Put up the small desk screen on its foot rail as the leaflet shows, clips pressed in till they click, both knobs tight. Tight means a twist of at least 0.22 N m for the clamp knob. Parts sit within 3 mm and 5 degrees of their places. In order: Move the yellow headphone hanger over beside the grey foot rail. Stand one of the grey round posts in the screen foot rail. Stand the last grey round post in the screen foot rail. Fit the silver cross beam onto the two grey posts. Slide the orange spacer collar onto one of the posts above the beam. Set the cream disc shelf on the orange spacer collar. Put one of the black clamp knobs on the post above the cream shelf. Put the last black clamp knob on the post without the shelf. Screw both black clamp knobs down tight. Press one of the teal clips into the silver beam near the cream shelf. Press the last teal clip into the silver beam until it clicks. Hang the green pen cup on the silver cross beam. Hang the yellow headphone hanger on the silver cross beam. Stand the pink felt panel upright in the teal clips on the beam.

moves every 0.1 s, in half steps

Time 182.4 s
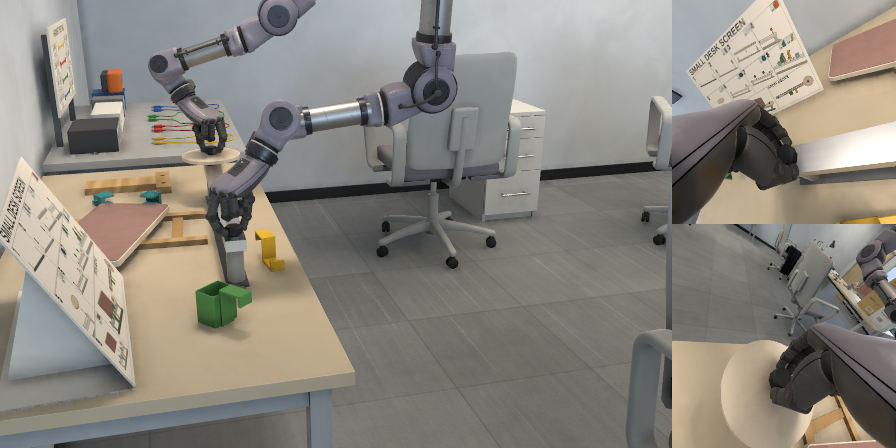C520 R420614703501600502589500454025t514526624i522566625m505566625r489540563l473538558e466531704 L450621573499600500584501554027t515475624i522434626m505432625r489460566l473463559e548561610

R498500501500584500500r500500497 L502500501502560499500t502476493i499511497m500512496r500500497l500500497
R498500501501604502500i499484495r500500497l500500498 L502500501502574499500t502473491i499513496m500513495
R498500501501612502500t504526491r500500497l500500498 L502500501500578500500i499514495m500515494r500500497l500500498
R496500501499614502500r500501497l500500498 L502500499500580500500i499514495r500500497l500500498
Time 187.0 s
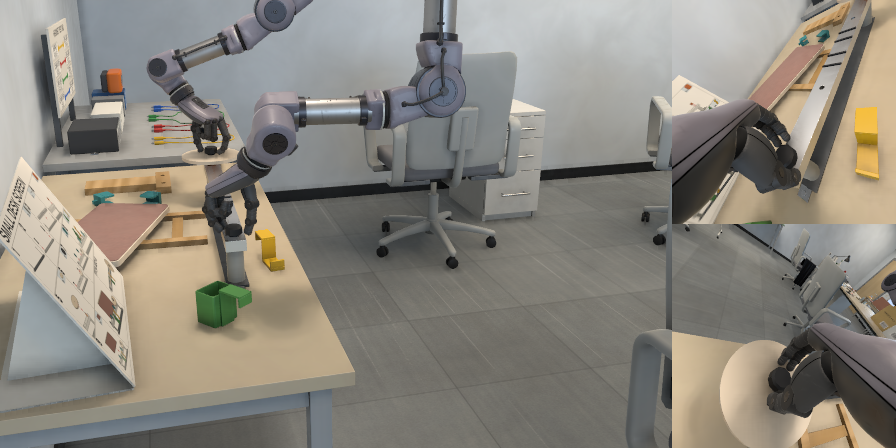C520 R420614703500600501596500472042t515518624i523575626m505575625r489540566l473538559e464528701 L451621573500600501591500459042t515481624i523425625m505425625r489460566l473462559e548560585

R500500500500502500500t500505500 Lt500495500i500505500
R500500500500502500500t500505500i499494500m500495500 Lt500495500i499505500m500505500
R500500500500504500500t500504500i499494500m500495500 Lt500496500i499505500m500505500
Rt500504500i499494500m500495500 Lt500496500i499505500m500505500
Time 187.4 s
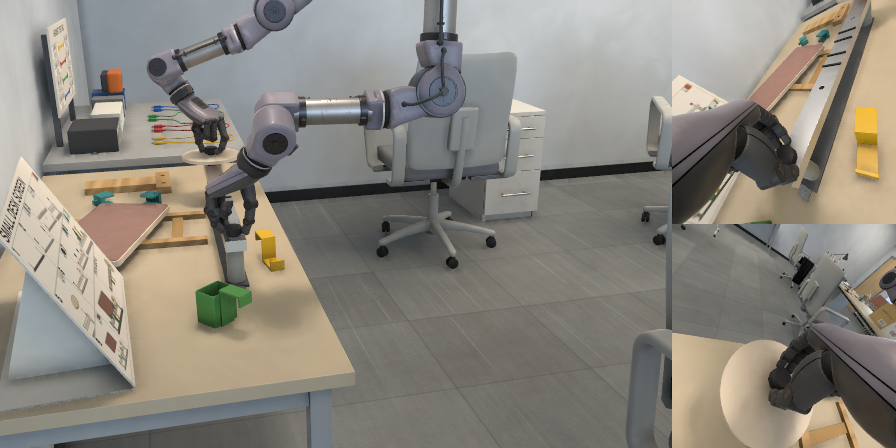C520 R419614703500600501595500470030t515523625i522568626m505569625r489540566l473538559e464529702 L451621573500600501591500459029t515476625i522432626m505431625r489460566l473462559e548560585

R500500500500504500500t500505500i500499499m500495500 Lt500496500i499506500m500502500
R500500500500508500500t500502500i500497499m500499500 L500500500500502500500t500501500i499506500m500499500
R500500500500530500500t501512497i499491498m500495498r500500499l500500499 L500502500500506500500t500494499i500503499m500504499
R498500501500554500500t502522494i499486497m500491496r500500497l500500497 L502502499500510500500t501482495i499507497m500509497r500500497l500500498
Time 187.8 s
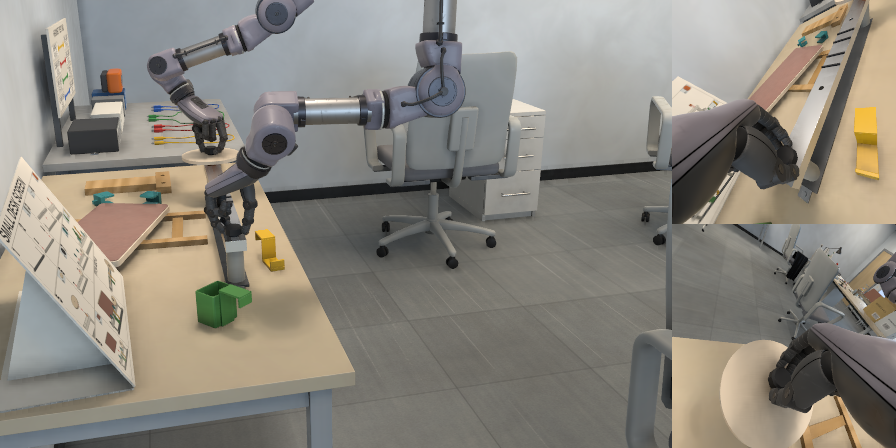C520 R419614703501600502592500460027t515525625i522567626m505567626r489540566l473538559e466531704 L451621573500600501590500457027t515476625i522436626m505432625r489460566l473462559e547559585

R498502501500582500500t503526491i499484495m500488495 L502500499500514500500t502477493i499509496m500510496
R498502501501604502500t503527490i499483494m500487494r500500497l500500498 L499500498500518500500t502480494m500510496r500500497l500500497
R498500501499612502500r500500497l500500498 L500500500500520500500t501480494i499510497m500511496r500500497
R498500501499614502500t503526491l500500498 L500498500500520500500t501479493i499511497m500512496r500500497l500500498
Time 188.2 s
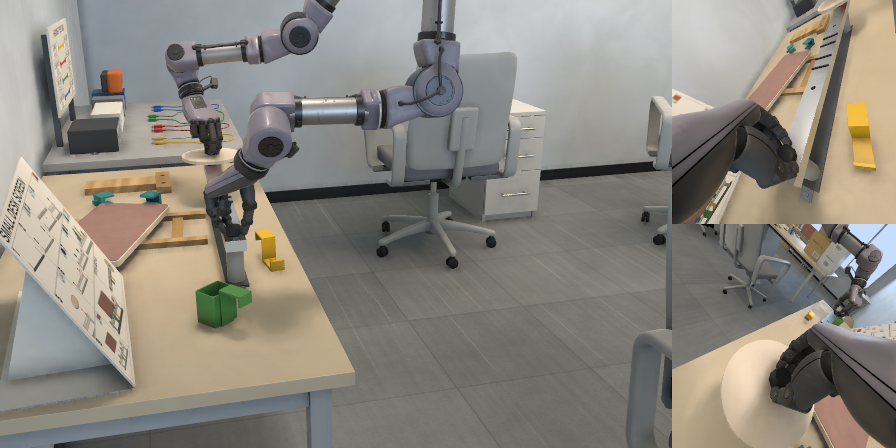C520 R420614703501600502555501416025t515527624i522566626m505566625r489540562l473538556e481545716 L452621573500600501585500448023t517472624i522436625m505433625r489460563l473462557e546559582

R497500503498614501500r500500497l500500498 L500498500500520500500t500476492i499513496m500513495r500500497l500500498
R497500503499616502500 L500500500500520500500t500474491i499514496m500514495r500500497l500500498
R497500503499616502500r500501497l500501498 L500500500500520500500t499473490i499515495l500499498
R497500503499612502500 L500498500500520500500r500499498l500499498
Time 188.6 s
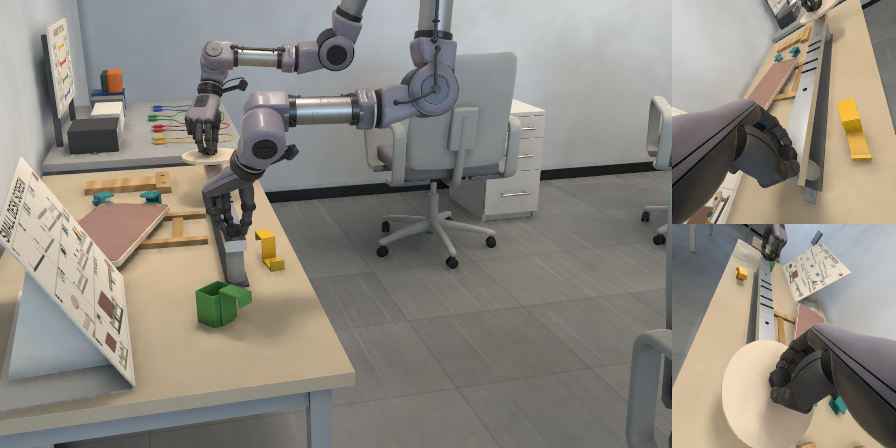C520 R420614703503600500466501406025t514527624i522566625m505566625r488541559l473538554e503555725 L452621573500600501576501435022t519472624i522436625m505434625r489460559l473462554e543558580

R497498503501596502500 L500498500499518498500t497474490r500499498l500499498
R497498505501572504500t505527490i499484495r500501498l500501498 L500500500499514498500
R497498505501542504500 L501500502500508500500
Lt495474491r500498499l500499499
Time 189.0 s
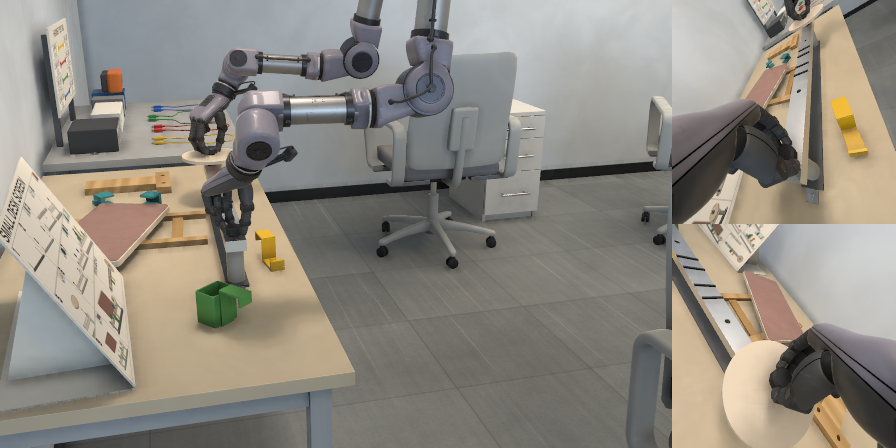C520 R420614703501600498423500437025t513527624i522566625m505566625r488542556l472539551e516559721 L452621572500600501570500429022t520471624i522435625m505434625r488459557l473461552e541558579

hold
hold
R497498505502538499500 Lt494475490
R497498505502572499500
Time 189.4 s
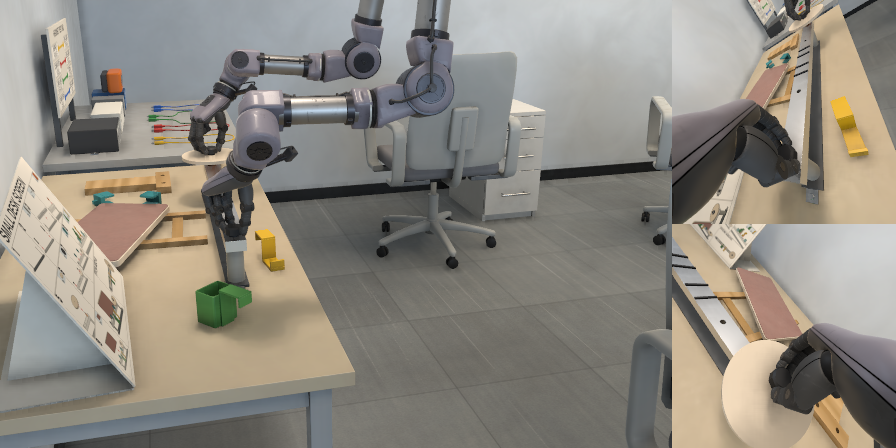C520 R420614703502600498416500446025t514527624i522566625m505566625r488542556l472540551e518560718 L452621573500600501570500429022t520471624i522435625m505434625r488457556l472460551e541558579

R499498504502556501500 Lt493474490
R497498505502522501500t507526491r500501500l500501500
R498498507
Lt492475490m500514494
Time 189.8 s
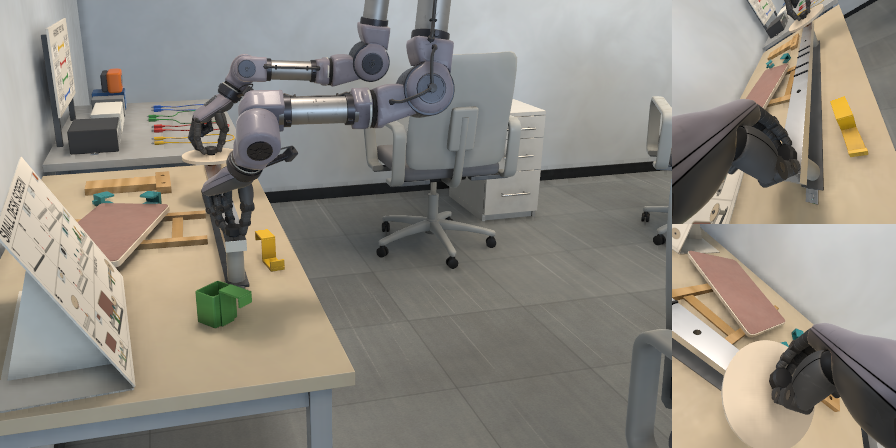C520 R420614703501600498405500468025t513526624i522565625m505567625r488543556l472540551e522561713 L452621572500600501570501429022t519471624i522435625m505433625r488457556l472460551e541558579

R498498507502508499500t508527491
R500498506502540499500
R500498506502568499500
R500498506502554499500 L500498500
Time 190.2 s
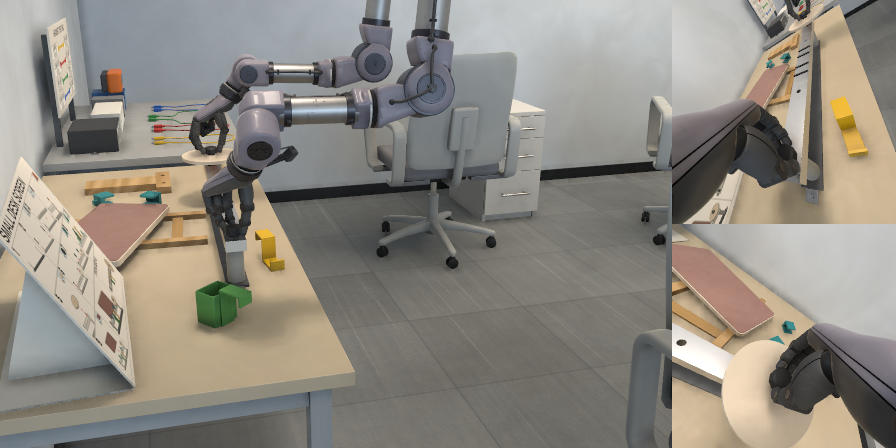C520 R420614703501600498400500492025t513527624i522566625m505567625r488543556l472540551e524561707 L452621573500600501571501429022t518471624i522435625m505433625r488457556l472460551e541558579

R500498506502524501500
Rt509527491 Lt491475490
hold
R500498506501508498500
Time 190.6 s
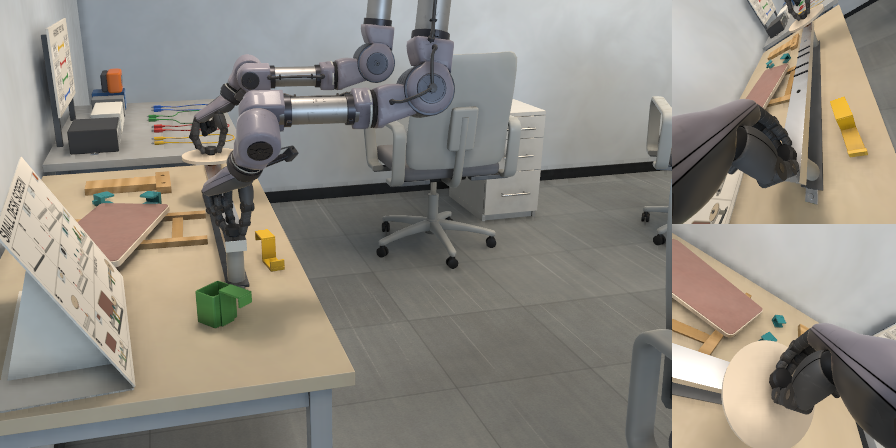C520 R419614703499600498400499501025t513526624i522565625m505567625r488543556l472540551e525561705 L452621573500600501571501429022t517471624i522435625m505433625r488457556l472460551e541558579

R500498506501540498500t510527490
R502498506502570499500
R502498506502556499500
hold
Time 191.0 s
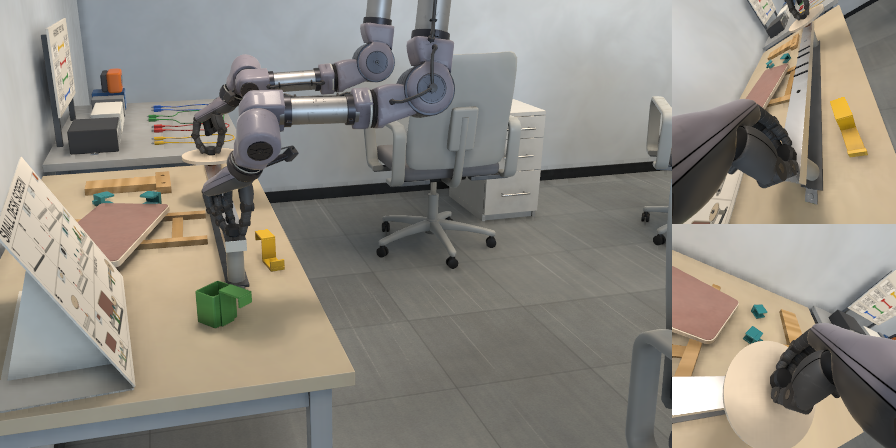C520 R419614702499600498406500534025t513527624i522565625m505568625r488543556l472540551e524560698 L452621573500600501571501429022t517471624i522435625m505433625r488457556l472460551e541558579

hold
hold
Rt505514497i499492498m500492498 Lt495487496i500508498m500508497
R503496510t501500500i500500501m500499500 L498496501t500501500i500501500m500501500
Rt500499500i500501500m500501500 Li500499500m500499500
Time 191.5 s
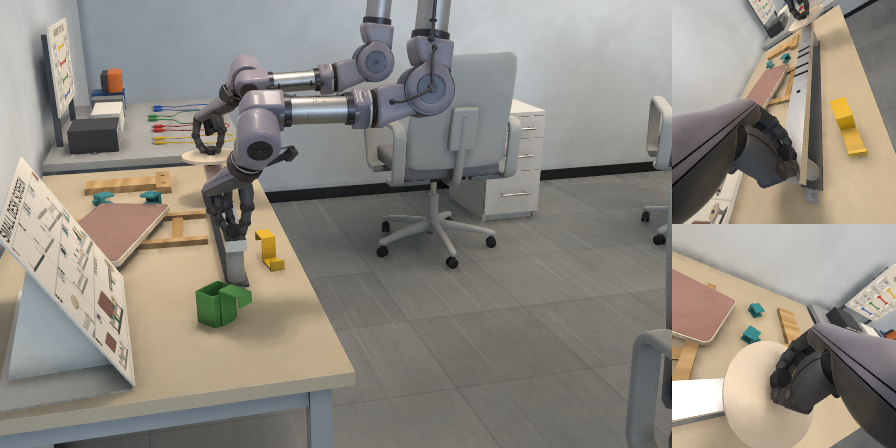C520 R419614703499600498406500535027t513525624i522566626m505568625r488543556l472540551e524560698 L452621573500600501570500429024t518472624i522435626m505432625r488457556l472460551e541558579

hold
Rt499501499i500500499m500502500 Lt499500500i500499500m500499500
Rt500500499m500502500 Li500499500m500499500
Rt500496500i500504500m500505500 Lt499504500i501495500m500495500
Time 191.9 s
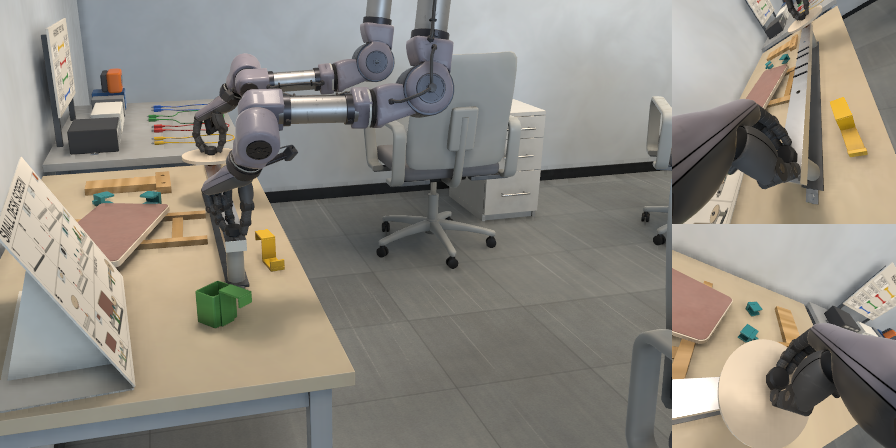C520 R420614704500600499407500536030t514524624i522568626m505569625r488543556l472540551e524560698 L452620573501600501570500428028t518474624i522433626m505431626r488457556l472460551e541558578

Rt501492500i501509499m500508500r500498504l500498504 Lt498509500i501492500m500492500r500502505l500501504
R499500498t501492500i501510499m500508500r500499505l500499504 Lt497512500i501490500m500492500r500501505l501502505
Rt501495500i501506499r500499505l500499504 Lt498507500m500496500r500501505l501502506
R499500498t501499500i500501500m500501500r500499505l500499504 Lt499502500i500497500r500501505l500501504
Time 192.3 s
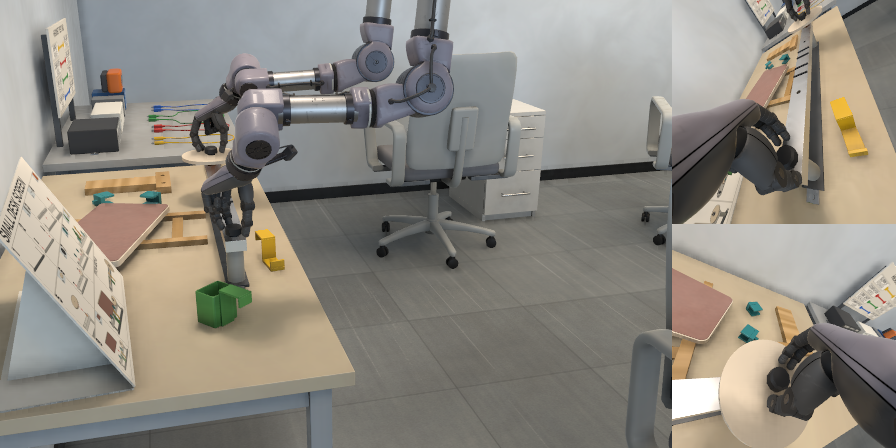C520 R420613704500600499407500536048t515516624i523578625m505578625r488542561l473539555e524560698 L452620573500600501570500428048t515485625i523423626m505422626r488459561l473462557e541558578

Rr500499505l500499504 Lt500499500r500501505l500500503
Rr500499504l500499503
Ll500500501
R500498500500498500500 L500498500
